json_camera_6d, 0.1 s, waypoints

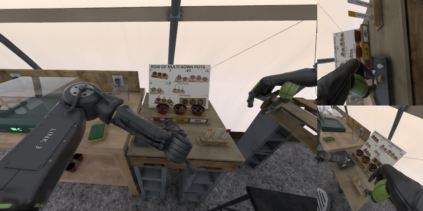R 324 5 344, -23 85 47, -44 -53 73, 12, tips 15 28 125, 15 66 125, 6 44 74, -10 40 66, -21 39 59. L 24 138 513, -54 28 79, -66 45 -61, 13, tips 15 -27 124, 15 -66 125, 7 -44 74, -10 -40 66, -22 -40 59. Base. Camera 461, 0 -81 -58
{"right": {"position": [0.324, 0.005, 0.344], "rotation": [-0.866, 0.041, -0.498, -0.443, -0.527, 0.725], "gripper": 0.012, "thumb": [0.015, 0.028, 0.125], "index": [0.015, 0.066, 0.125], "middle": [0.006, 0.044, 0.074], "ring": [-0.010, 0.040, 0.066], "little": [-0.021, 0.039, 0.059]}, "left": {"position": [0.024, 0.138, 0.513], "rotation": [0.525, 0.849, 0.054, -0.658, 0.445, -0.607], "gripper": 0.013, "thumb": [0.015, -0.027, 0.124], "index": [0.015, -0.066, 0.125], "middle": [0.007, -0.044, 0.074], "ring": [-0.010, -0.040, 0.066], "little": [-0.022, -0.040, 0.059]}, "base": [0.000, 0.000, 0.000]}

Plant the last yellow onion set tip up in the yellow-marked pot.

{"right": {"position": [0.324, 0.005, 0.344], "rotation": [-0.866, 0.041, -0.499, -0.443, -0.528, 0.725], "gripper": 0.012, "thumb": [0.015, 0.028, 0.124], "index": [0.015, 0.066, 0.125], "middle": [0.006, 0.044, 0.074], "ring": [-0.010, 0.040, 0.064], "little": [-0.022, 0.039, 0.059]}, "left": {"position": [0.026, 0.154, 0.525], "rotation": [0.550, 0.833, 0.062, -0.624, 0.460, -0.632], "gripper": 0.013, "thumb": [0.016, -0.026, 0.125], "index": [0.015, -0.065, 0.125], "middle": [0.007, -0.044, 0.074], "ring": [-0.010, -0.040, 0.066], "little": [-0.021, -0.040, 0.059]}, "base": [0.000, 0.001, -0.001]}
